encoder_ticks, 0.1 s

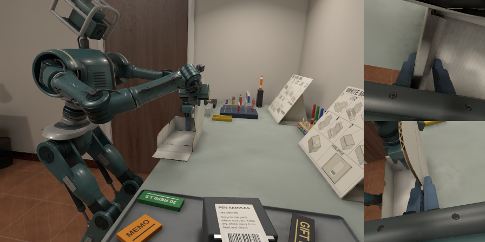R joints 71 30 -55 75 109 -74 -54, 561 -45 990, 1 81 -58, 100 0 1, 3. L joints 78 35 -86 92 80 -86 57, 487 146 822, 0 -1 -100, -1 -100 1, 30. Torso joints 331. Base. Camera 699 -957 1165, -21 94 -27, 98 22 1
2851,2385,1420,2896,3289,1208,1438,3,2930,2443,1065,3095,2960,1064,2694,30,331,0,0,2048

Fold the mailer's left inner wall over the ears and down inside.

2847,2383,1417,2890,3288,1207,1434,0,2929,2452,1066,3098,2958,1066,2689,15,331,0,0,2048
